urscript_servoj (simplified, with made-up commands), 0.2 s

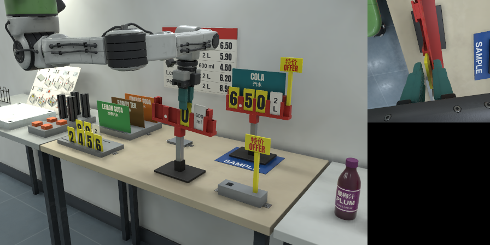R joints 89 93 -90 99 -83 89 -84, 692 -269 1087, 0 7 -100, 100 8 0, 18. Torso joints 487. Base. Camera -177 -1060 1389, 70 65 -30, 67 -74 -2
servoj([1.5530, 1.6176, -1.5665, 1.7335, -1.4562, 1.5588, -1.4716])
rq_move(206)
set_torso([0.487])
set_base([0.000, 0.000, 0.0000])

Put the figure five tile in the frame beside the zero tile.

rq_move(179)
